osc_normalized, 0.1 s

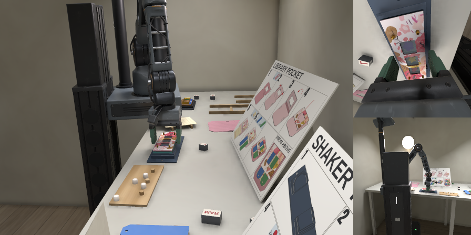R 115 -324 37, 0 0 -100, -99 17 0, 70. Base. Camera 120 -1320 401, 3 96 -28, 100 -5 -5

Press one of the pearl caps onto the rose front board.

[-0.001, -0.004, 0.043, -0.005, -0.003, 0.000, -0.49, 0.000, 0.000, 0.000]
